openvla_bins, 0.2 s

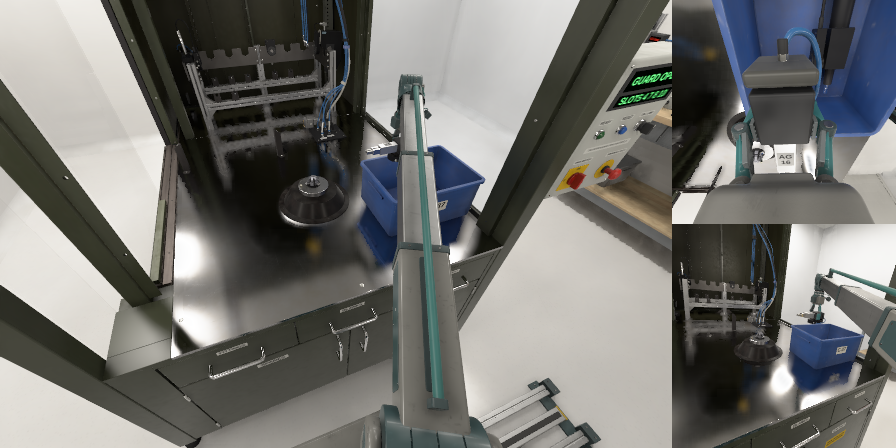R 246 -294 1105, 0 73 69, 36 64 -68, 53. Camera 801, 0 -73 -69

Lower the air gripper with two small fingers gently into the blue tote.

152 124 133 128 128 128 110
